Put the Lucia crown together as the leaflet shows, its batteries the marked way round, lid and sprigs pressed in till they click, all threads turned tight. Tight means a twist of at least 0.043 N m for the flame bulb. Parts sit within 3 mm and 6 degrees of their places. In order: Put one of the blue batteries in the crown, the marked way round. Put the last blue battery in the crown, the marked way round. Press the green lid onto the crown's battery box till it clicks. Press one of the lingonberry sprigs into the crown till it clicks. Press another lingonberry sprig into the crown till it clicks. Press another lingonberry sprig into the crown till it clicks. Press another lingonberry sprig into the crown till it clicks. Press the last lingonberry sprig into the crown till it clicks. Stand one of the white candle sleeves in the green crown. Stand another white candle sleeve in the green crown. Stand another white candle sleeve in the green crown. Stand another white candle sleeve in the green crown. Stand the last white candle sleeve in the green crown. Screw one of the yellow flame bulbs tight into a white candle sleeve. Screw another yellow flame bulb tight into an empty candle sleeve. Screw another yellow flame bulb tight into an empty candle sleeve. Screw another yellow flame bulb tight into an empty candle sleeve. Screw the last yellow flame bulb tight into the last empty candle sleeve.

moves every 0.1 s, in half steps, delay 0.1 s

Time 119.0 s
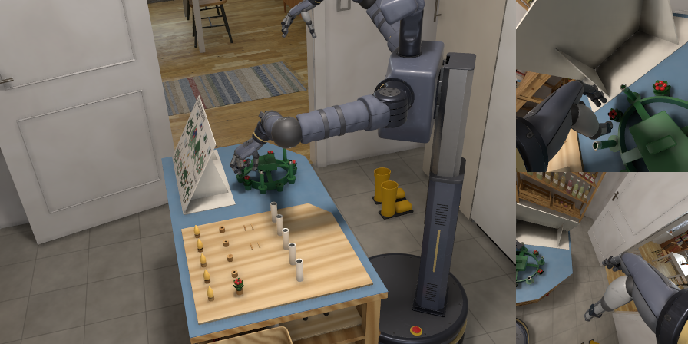C533 R530674750500600500407500536096t515488623i521606624m504606625r487607622l472604602e604657796 L473766669499600500599501515039t515480624i524426625m507426625r490460566l479461560e512692594

L533434405
L532448391
L528460383
L525468380
L521476379498496500500
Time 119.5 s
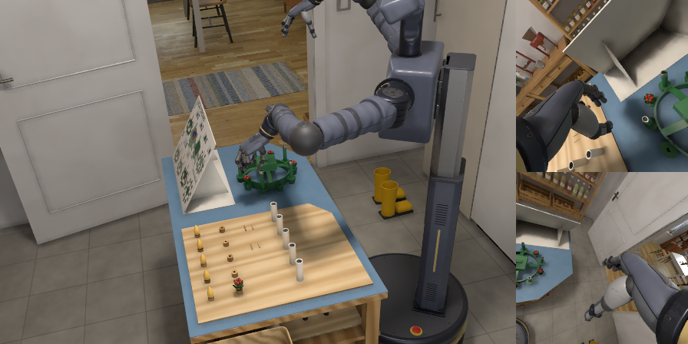C533 R530673750500600500407500536096t515488623i521606624m504606625r487607622l472604602e604657796 L481751641499600500599501515039t515480624i524426625m507426625r490460566l479461560e530689565

L516482378500488500500
L512486375500478498500
L505488374500468498500
L502492375500458500500
L497496374498452500500
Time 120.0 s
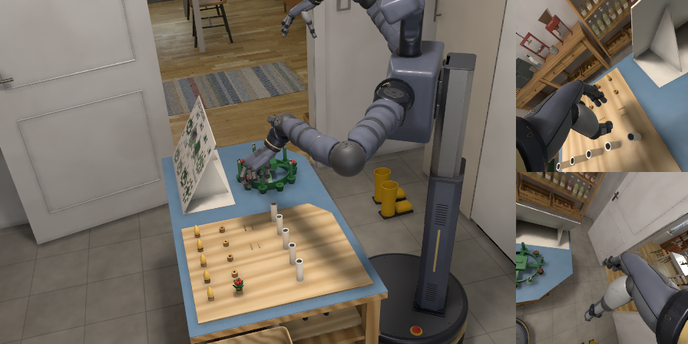C533 R530673750500600500407500536096t515488623i521606624m504606625r487607622l472604602e604657796 L484747607499600501594500534039t515480624i524426625m507426625r490460566l479461560e555693547

L491502375498448500500
L487504374500446500500
L483506375500446500500e523508495
L478510378500444500500e508508500
L474516379498444500500e493502506
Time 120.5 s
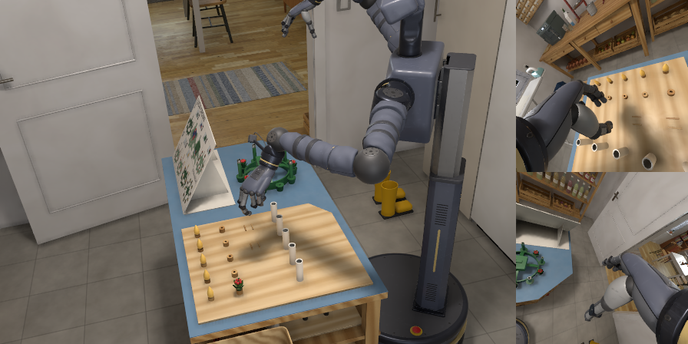C533 R530674750500600500407500536096t515488623i521606624m504606625r487607622l472604602e604657796 L482747576499600501570500571039t515480624i524426625m507426625r490460566l479461560e564695543

L468520380498448500500e481496506
L463530385498452500500e470494511
L462540392498456500500
L464546412498464500500
L470550437498474500500
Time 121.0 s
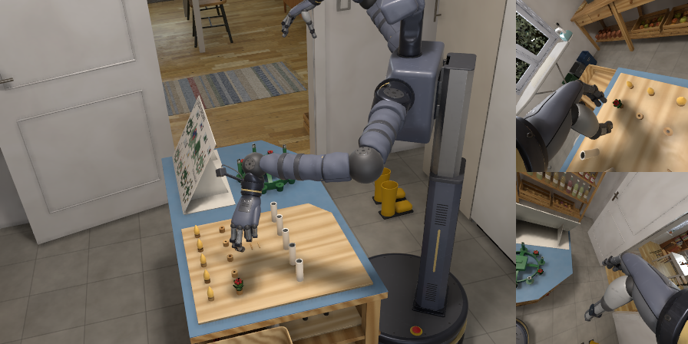C533 R530674750500600500407500536096t515488623i521606624m504606625r487607622l472604602e604657796 L472756541500600500526500596039t515480624i524426625m507426625r490460566l479461560e556694546

L480546463498484500500
L488540484498490500500
L495532497
L500524500
L500516500
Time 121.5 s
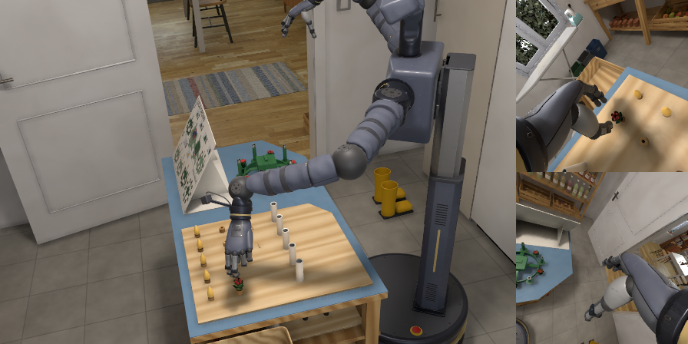C533 R530674750500600500407500536096t515488623i521606624m504606625r487607622l472604602e604657796 L468766534500600500515500599039t515480624i524426625m507426625r490460566l479461560e550694550

L498510502
hold
hold
hold
L500518498502500500500
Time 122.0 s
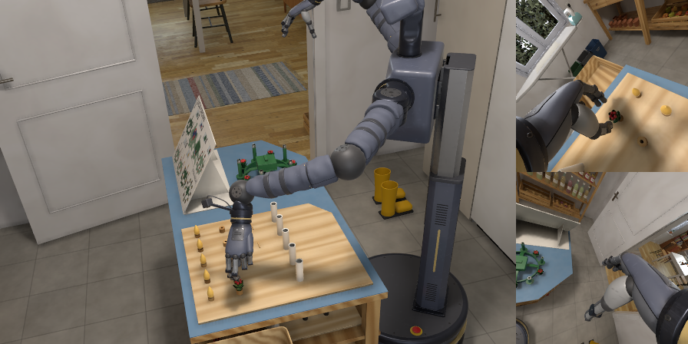C533 R530674750500600500407500536096t515488623i521606624m504606625r487607622l472604602e604657796 L468769534500600499515501599039t515480624i524426625m507426625r490460566l479461560e549694550

L500536498
L500548498e483500508
L500548500t500498500i500502500m500502500e480500512
L498532500t500494500i499503500r500500499l500500499
L500518502t500498500i500502500r499500500l501500500
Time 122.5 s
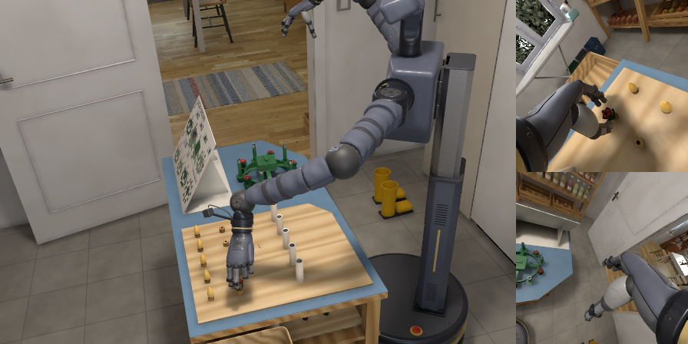C533 R530673750500600500407500536096t515488623i521606624m504606625r487607622l472604602e604657796 L468779534500600500515500599038t515479624i524427625m507427625r490460566l479461560e545695553

Lt500493499i499503500m500503500r500500499l500500499
Lt500502500i500500501m500500501r500499500l500500501
L500500500t500498500i500503500m500503500
Lt500498501i500505500m500504501
Lt500497501i500506500m500505500
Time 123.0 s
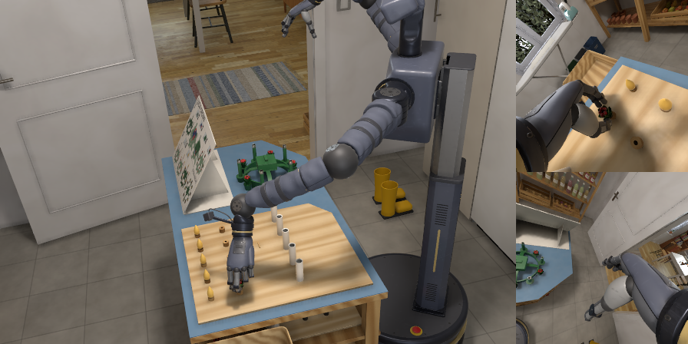C533 R530673750500600500407500536096t515488623i521606624m504606625r487607622l472604602e604657796 L468780534500600500515500599032t515476624i523429626m507429625r490459566l479461560e544695553

Lt500497500i500505500m500505500
Lt500496499i500502499m500503499l500500499
Lt501484496i499506498m499507498r500500498l501500498
Lt502474491i499510496m499511495r500500497l501500497
Lt503471490i498513496m499513495
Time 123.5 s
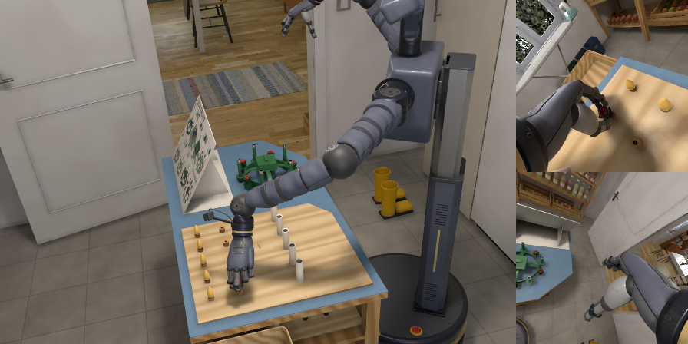C533 R530674750500600500407500536096t515488623i521606624m504606625r487607622l472604602e604657796 L468780534500600500515500599025t515473624i524434625m506433626r490459565l479461559e544695553

Li498514496m500514494r500500497l501500497
Lr500500497
Ll501500498
Lr500500497l500500498
hold
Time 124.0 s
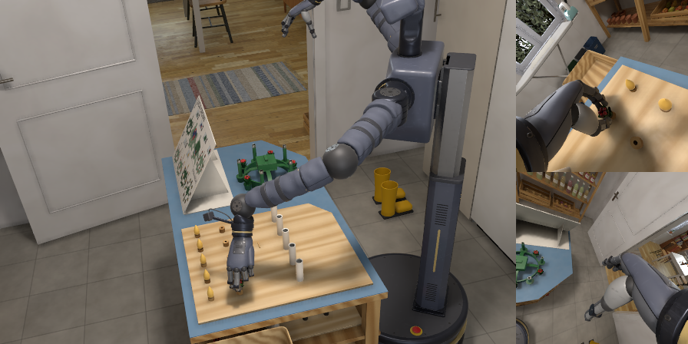C533 R530673750500600500407500536096t515488623i521606624m504606625r487607622l472604602e604657796 L468780534500600500515500599024t515472624i523435625m507433625r491460560l479461554e544695553

L500498500r500500497l500500498
L500492500
L500482500
L501464504500502500500r499499498l500499499
L499450513500506500500
L494444540500512500500
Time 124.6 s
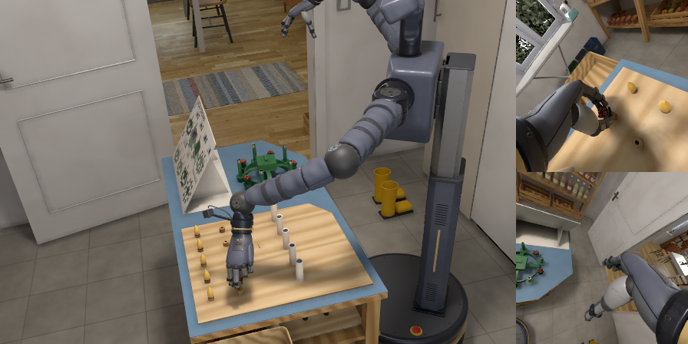C533 R530674750500600500407500536096t515488623i521606624m504606625r487607622l472604602e604657796 L468776535500600500515500599024t515472624i523435625m507433625r490459558l479461553e546695552

L491446572500520500500r500498499l500499499
L489454603500530500500
L492464623500536500500
L498472631500542500500
L504478632500548500500
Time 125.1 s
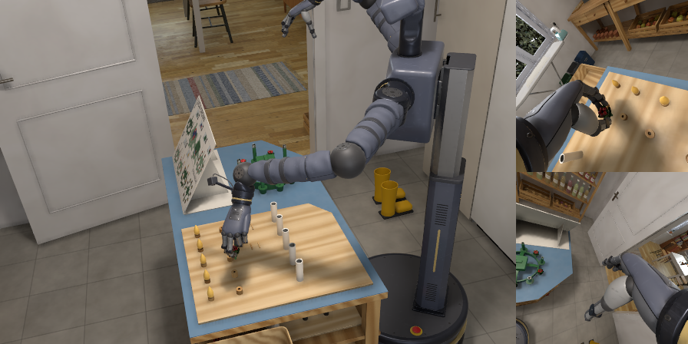C533 R530674750500600500407500536096t515488623i521606624m504606625r487607622l472604602e604657796 L466762560499600500541500591024t515472624i523435625m507433625r490457556l478459551e548693551

L510484633502550500500
Re500502500 L515488634502552500500e482490512
L521490635500554500500
L525490634500556500500
L533498632502556498500
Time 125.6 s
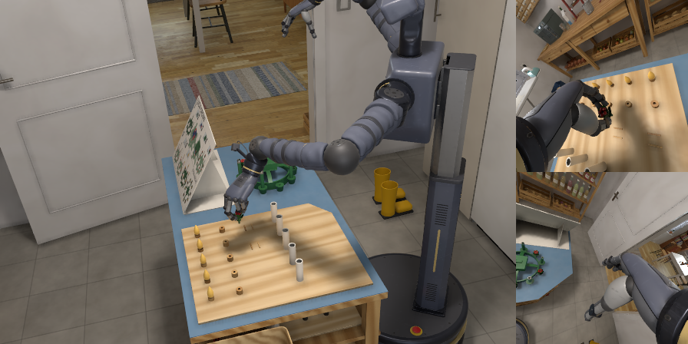C533 R530674750500600500407500536096t515488623i521606624m504606625r487607622l472604602e604657796 L469758592499600500576501566024t515472624i523435625m507433625r490457556l478459551e544691553

L536498629502556500500
L542500628502556500500e467490528
L548504627500554500500
L554506625500552500500
L557510623502548500500
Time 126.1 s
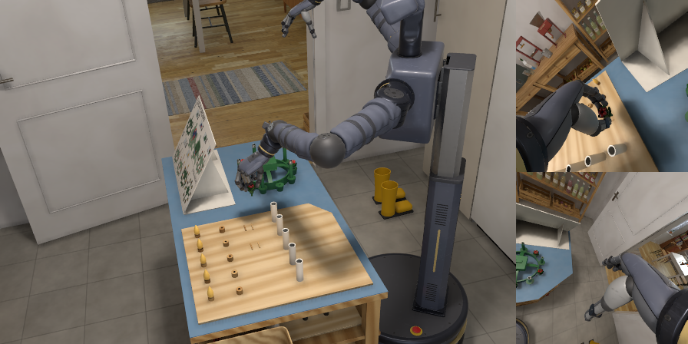C533 R530673750500600500407500536096t515488623i521606624m504606625r487607622l472604602e604657796 L480758628499600500598501519024t515472624i523435625m507433625r490457556l478459551e535690560

L563512619502544500500e449498556
L565516613502540500500e447494565
L562522595500532500500
L553528574500524498500
L537530549502516500500
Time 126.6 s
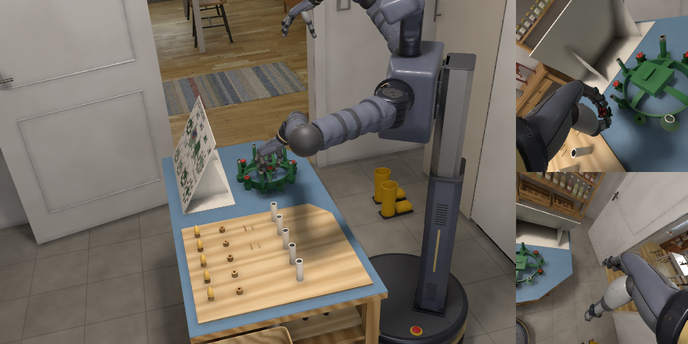C533 R530674750500600500407500536096t515488623i521606624m504606625r487607622l472604602e604657796 L498763661499600500597501477024t515472624i523435625m507433625r490457556l478459551e520691579

L522532528502510500500
L512528510
L504522501
L500516500
L498510500
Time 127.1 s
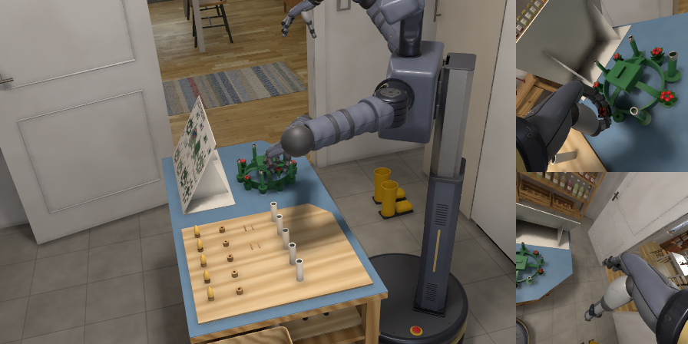C533 R530673750500600500407500536096t515488623i521606624m504606625r487607622l472604602e604657796 L503770666500600500596500471024t515472624i523435625m507433625r490457556l478459551e517695583

hold
hold
hold
L500514500
L500528502e495510513
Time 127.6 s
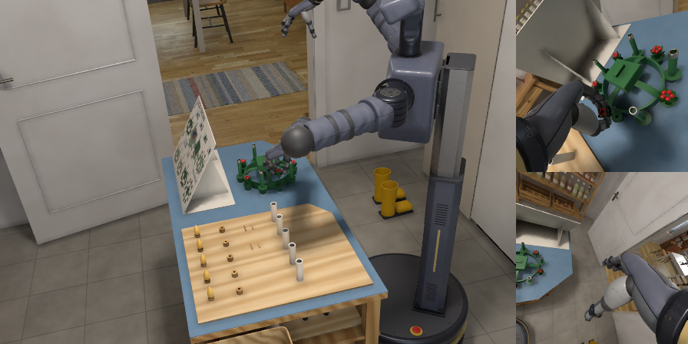C533 R530673750500600500407500536096t515488623i521606624m504606625r487607622l472604602e604657796 L502772666500600500596500471024t515472624i523435625m507433625r490457556l478459551e517695583

L503524503
L500512502
L500510500
L502512500
L500514500
